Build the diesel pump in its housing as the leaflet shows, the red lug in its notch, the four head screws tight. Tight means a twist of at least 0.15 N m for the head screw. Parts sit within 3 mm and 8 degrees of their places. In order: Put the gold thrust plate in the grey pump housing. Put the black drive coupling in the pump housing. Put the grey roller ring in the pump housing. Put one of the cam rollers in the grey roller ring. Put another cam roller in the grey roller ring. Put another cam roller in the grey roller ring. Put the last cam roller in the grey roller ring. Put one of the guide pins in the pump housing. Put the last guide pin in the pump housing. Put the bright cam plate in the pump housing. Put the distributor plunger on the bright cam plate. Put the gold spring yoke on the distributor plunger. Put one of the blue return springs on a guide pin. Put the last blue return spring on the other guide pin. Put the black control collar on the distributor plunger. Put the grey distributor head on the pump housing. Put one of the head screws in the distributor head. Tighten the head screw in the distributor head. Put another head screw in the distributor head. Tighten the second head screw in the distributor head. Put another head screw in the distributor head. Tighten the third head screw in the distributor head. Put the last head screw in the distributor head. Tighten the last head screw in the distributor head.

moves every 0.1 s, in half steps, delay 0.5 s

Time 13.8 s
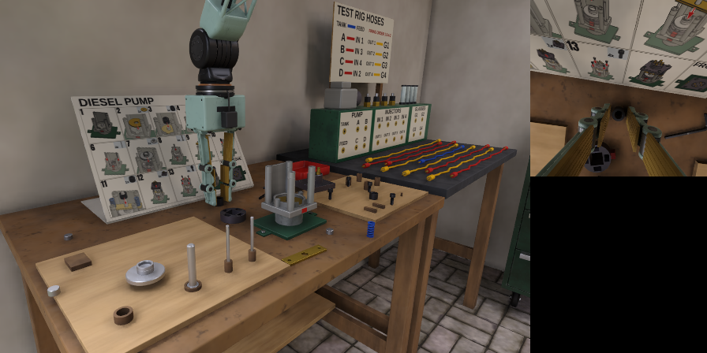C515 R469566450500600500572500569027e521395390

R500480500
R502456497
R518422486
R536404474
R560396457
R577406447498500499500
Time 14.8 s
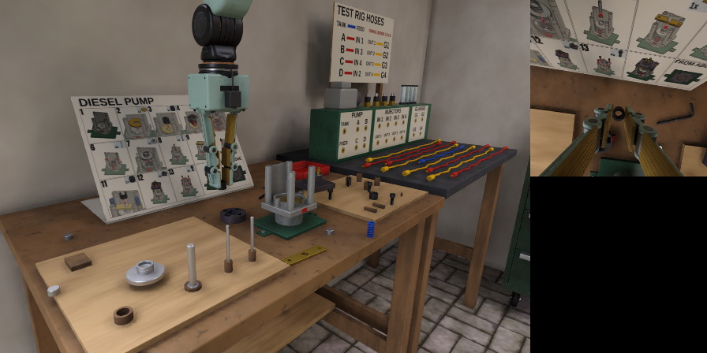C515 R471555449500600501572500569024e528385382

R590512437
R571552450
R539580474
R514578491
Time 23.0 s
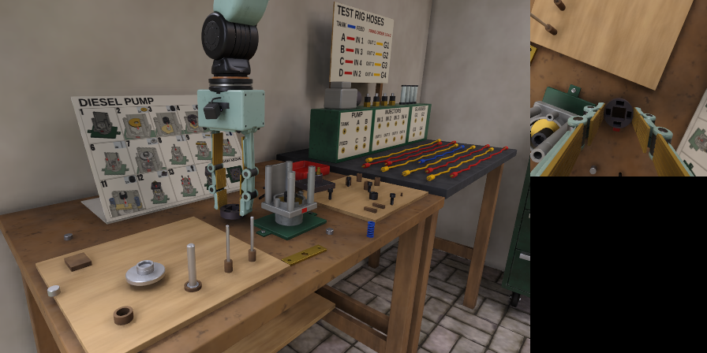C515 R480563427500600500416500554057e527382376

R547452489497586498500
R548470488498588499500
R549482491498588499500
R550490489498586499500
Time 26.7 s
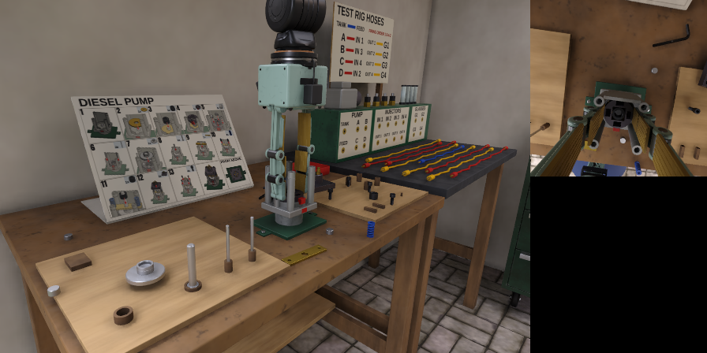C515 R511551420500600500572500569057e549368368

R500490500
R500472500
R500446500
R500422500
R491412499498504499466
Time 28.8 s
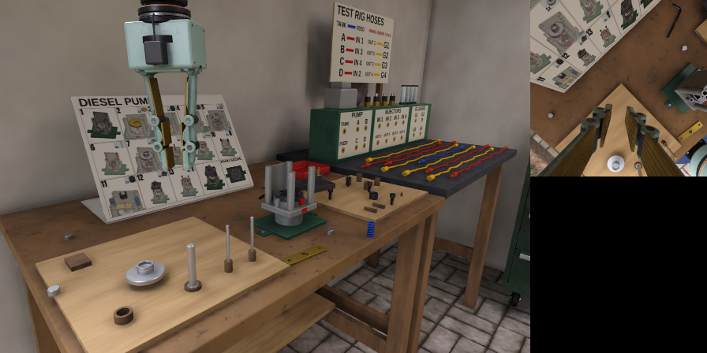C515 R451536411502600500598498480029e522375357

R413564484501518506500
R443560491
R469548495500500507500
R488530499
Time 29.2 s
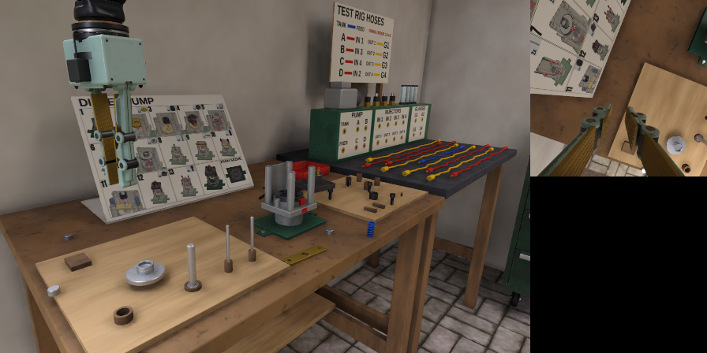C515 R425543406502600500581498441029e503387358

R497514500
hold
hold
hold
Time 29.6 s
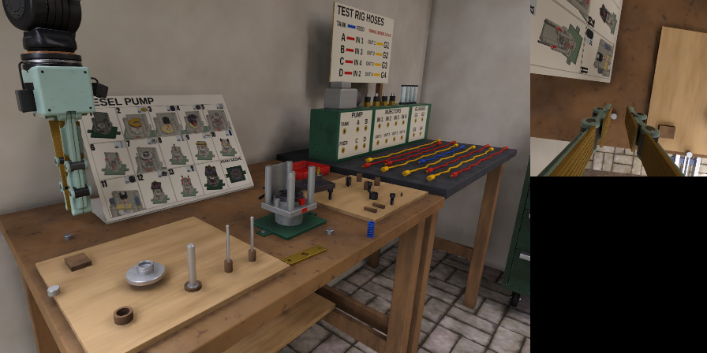C515 R406556403503600500569498428029e488401359

R498512499
R499524502
R499532502
R499528502
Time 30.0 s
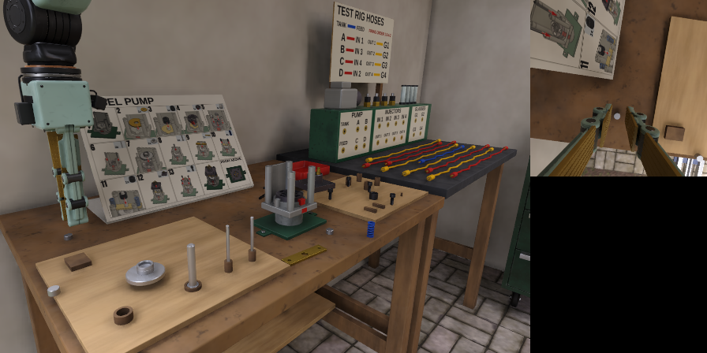C515 R405560403500600500569500428029e487403360

R500522500
R500516500
R500508500
hold
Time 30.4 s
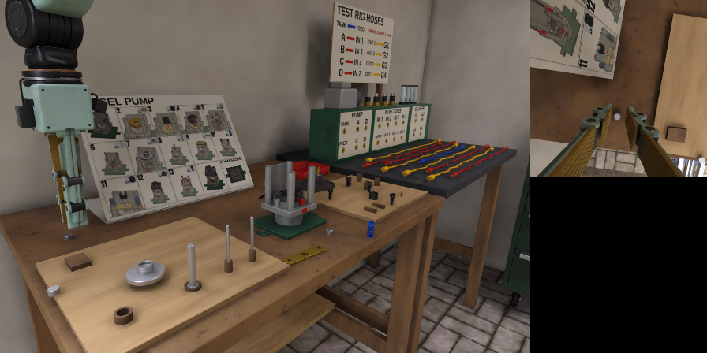C515 R405562403500600500569500428029e486404360

hold
R500498500500500500485
hold
hold
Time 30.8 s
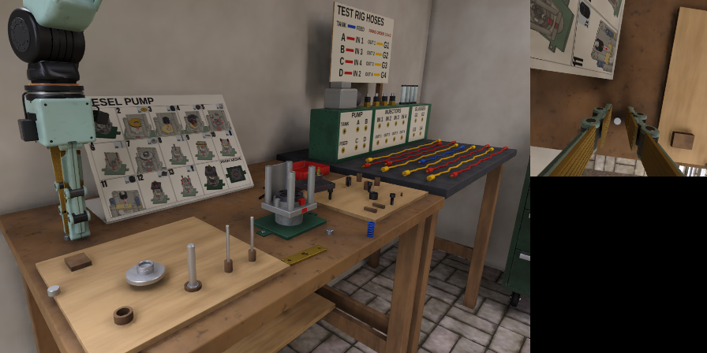C515 R405567403500600500569500428029e484406361

hold
hold
hold
hold
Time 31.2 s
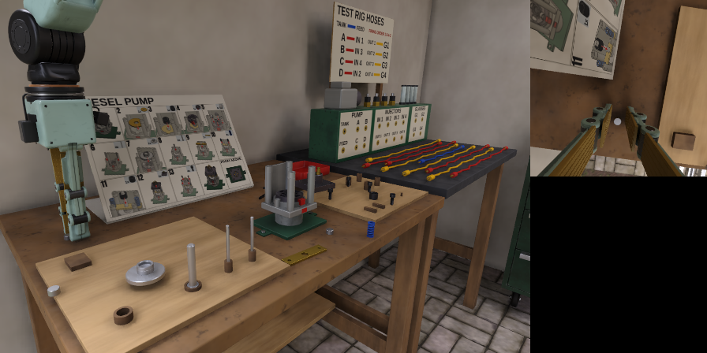C515 R405567403500600500569500428029e484406361

hold
R500482500
R504462501
R526434501
R554424504
R586424508500500500500
R605438512
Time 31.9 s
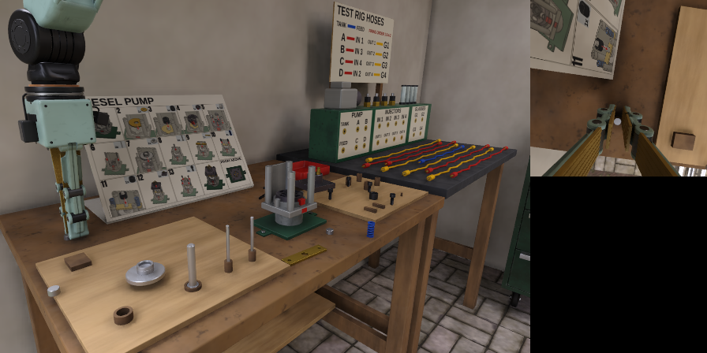C515 R405567403500600500569500428015e484406361

R618450514
R622456512
R625464511
R624470513
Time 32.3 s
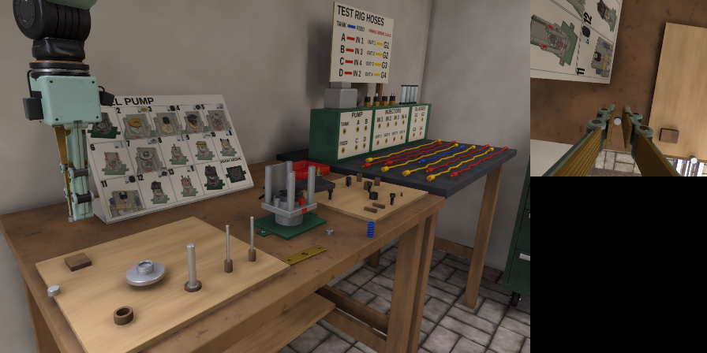C515 R410556404500600500569500428015e492398359

R627472512
R627474512
R627476512
R628480514
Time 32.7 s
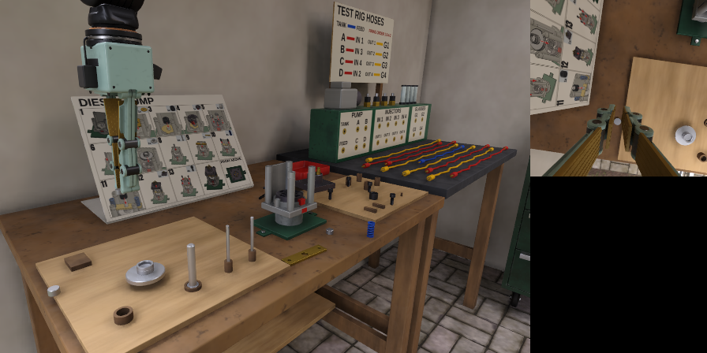C515 R434544406498600501569502428015e511382357

R628482514
R628484514
R627486512
R624490513
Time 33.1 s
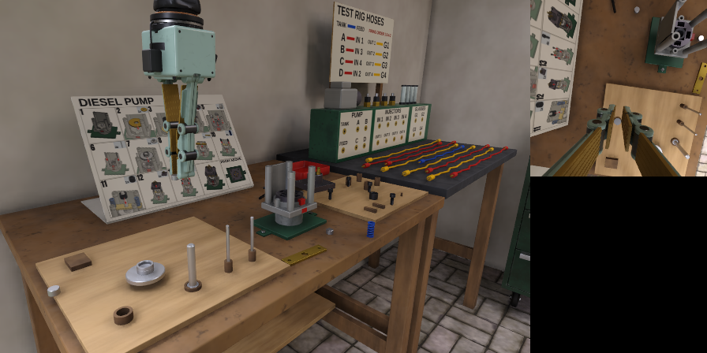C515 R461538408497600501569502428015e529371355

R611494511
R592500509
R563508506
R535512503
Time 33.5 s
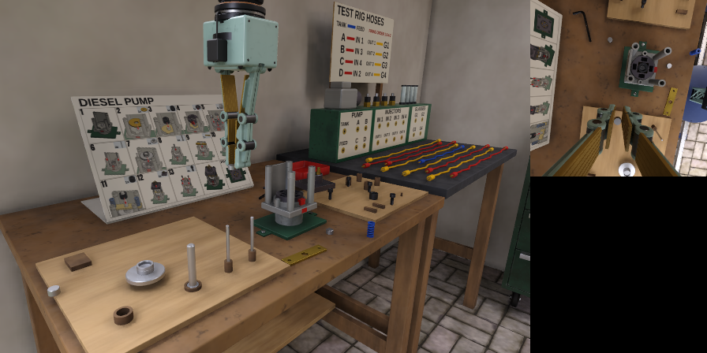C515 R484534411497600500569502428015e546363353

R513510502
hold
hold
hold
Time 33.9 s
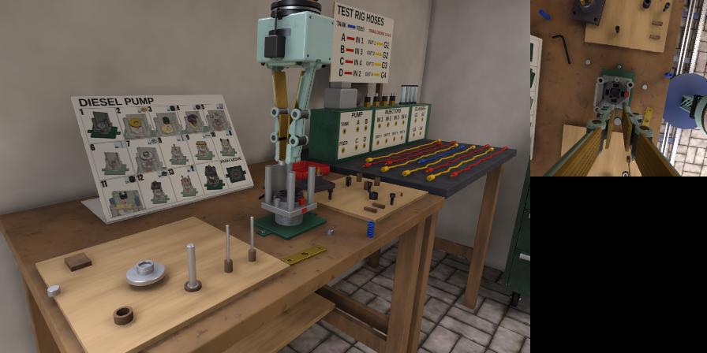C515 R511532413497600500569502428015e560359351

R499504502
R499508502
R500510503
R503510502
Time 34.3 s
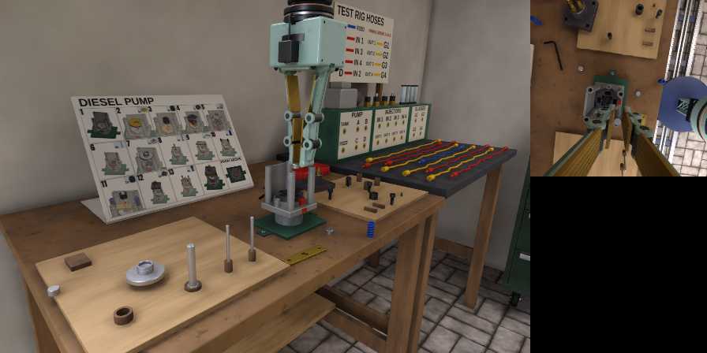C515 R516534414499600500569501428015e560359352

R503510502
R502510501
R500510497
R498510496
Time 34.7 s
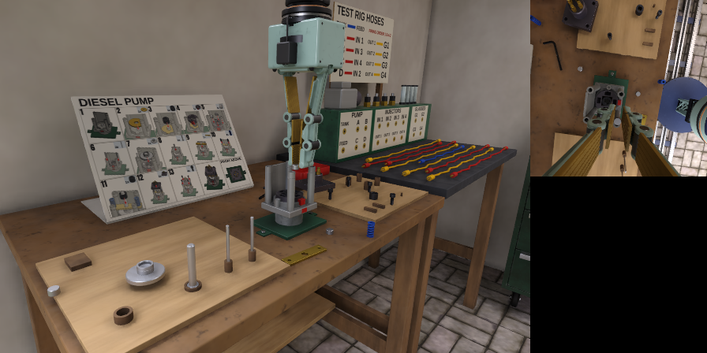C515 R516534414500600500569500428015e560359352

R496510495
R495508496
R497504498
hold
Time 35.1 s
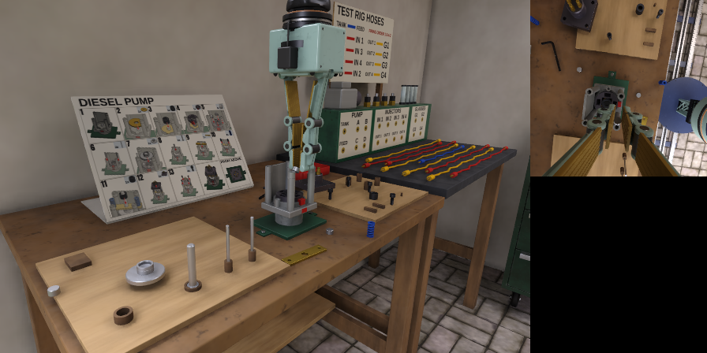C515 R516536414500600500569500428015e559360354

hold
R494502508502500501500
R489504519503500502500
R479510529504500505500
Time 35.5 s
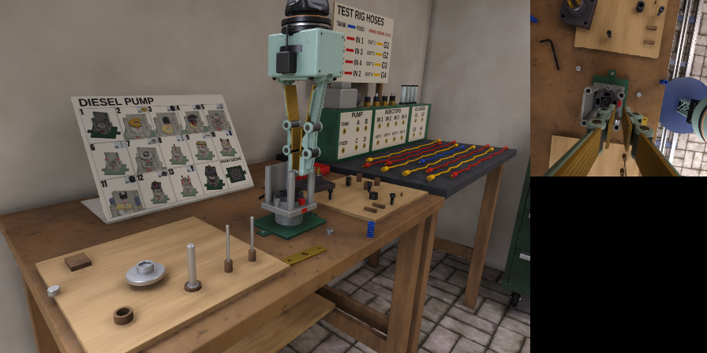C515 R516538414500600500569500428015e558360355

R473518530505500506500
R479534519
R491546506
R497542500
R497530498
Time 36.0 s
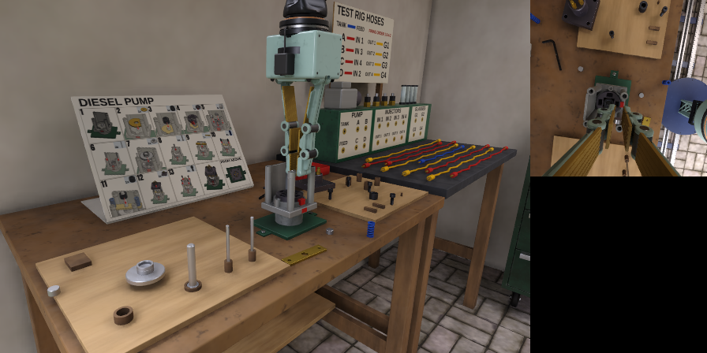C515 R514539415500600501569501428015e557361356

R498518496
R500512497
R501506498
hold
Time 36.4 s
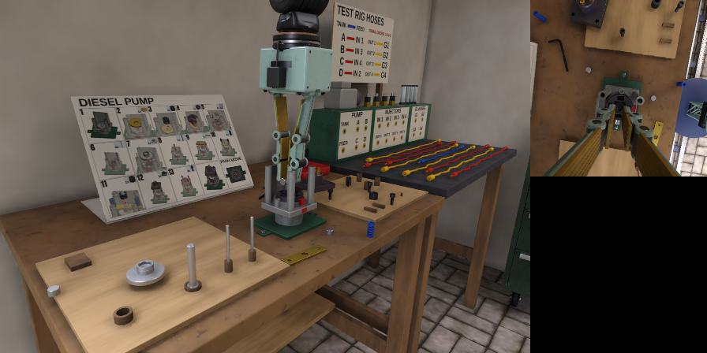C515 R510545420497600503569504428015e552364362

hold
R500502500500500500503
hold
R499498502
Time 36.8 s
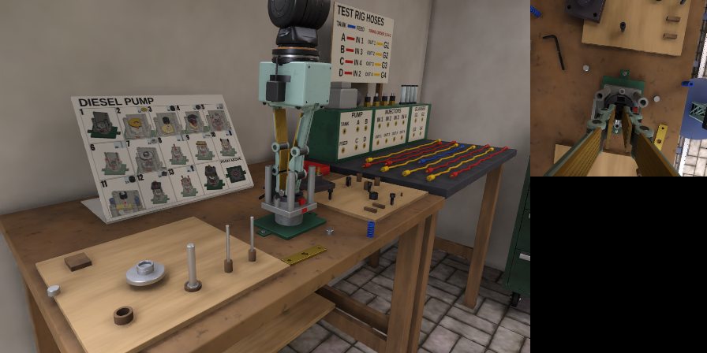C515 R510550419497600503569505428015e550366365

R502484504
R505462504
R504432501
R504412498500500500511
R523414482498500499500
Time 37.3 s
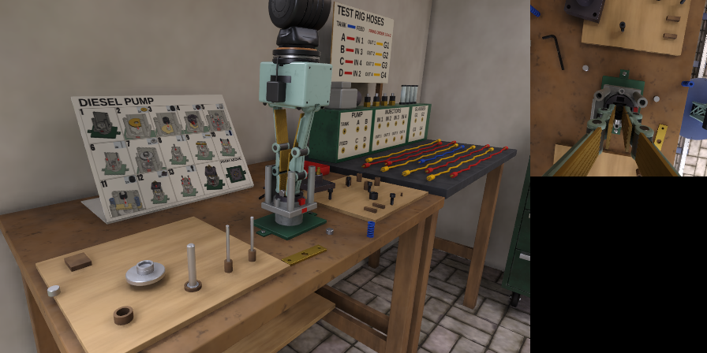C515 R510550419497600504569505428016e550366365

R547432462497500498500
R574462442494500495500
R585492433493500493500
R563534450
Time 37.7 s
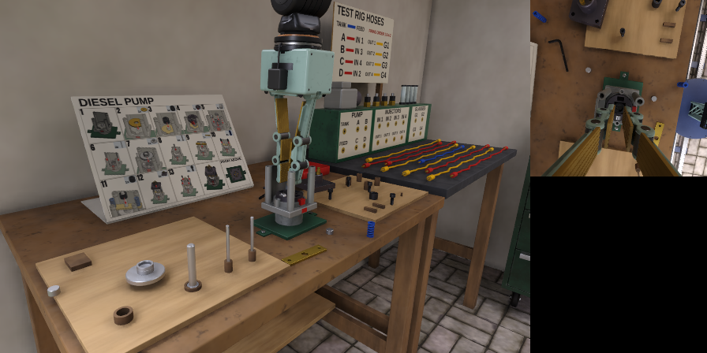C515 R510545420497600504569505428018e554363359

R530568475
R508592496
R501594498
R501588498
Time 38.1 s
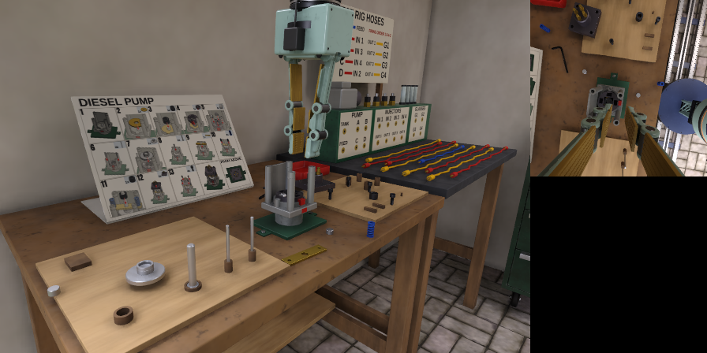C515 R519528412497600503569504428029e566355345

R500584500
R500564500
R500542500
R501518498
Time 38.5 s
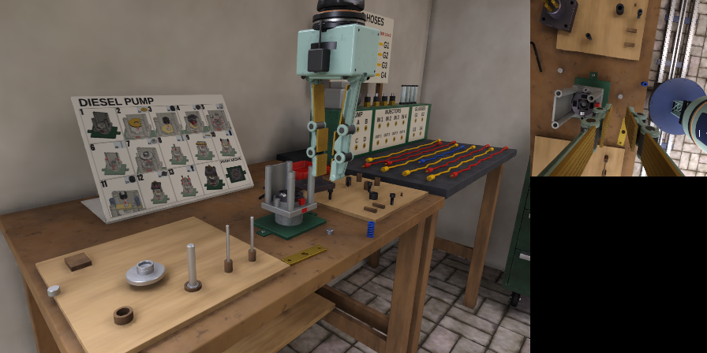C515 R528540406499600501569501428029e564357350

hold
hold
hold
R500512500
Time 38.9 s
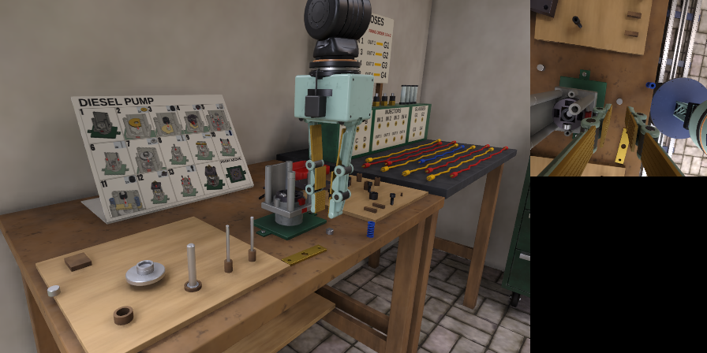C515 R528558406500600500569499428029e554365365

R500524500
R500530500
R501526498
R500522500
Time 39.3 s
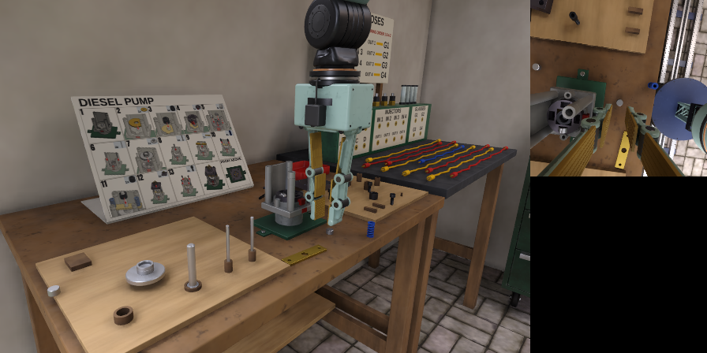C515 R528560406500600500569500428029e553367367

R500516500
hold
R500502500
hold
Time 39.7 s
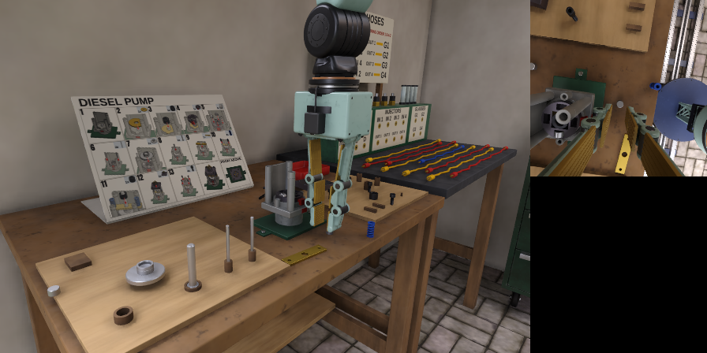C515 R528564406500600500569500428029e551369371

R500500500500500500485
R500500500
hold
hold
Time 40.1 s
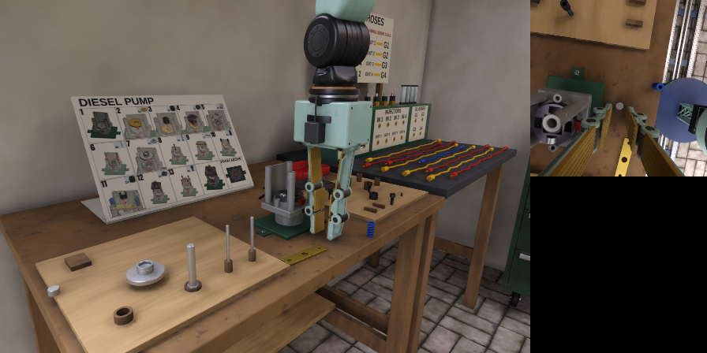C515 R528567406500600500569500428029e549371374

hold
hold
R500482500
R500462500
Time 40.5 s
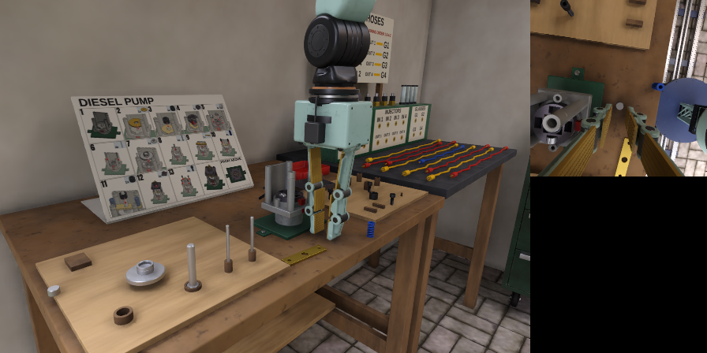C515 R528567406500600500569500428025e549371374

R501436498
R500420500
R500406500
R498402503
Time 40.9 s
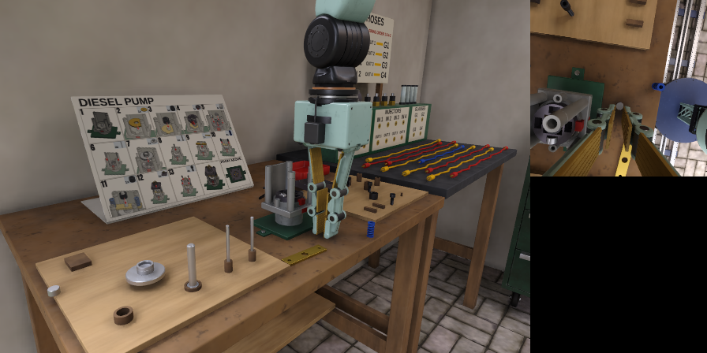C515 R528567406500600500569500428015e549371374

R486398512
R472402525
R455438539
R449482547
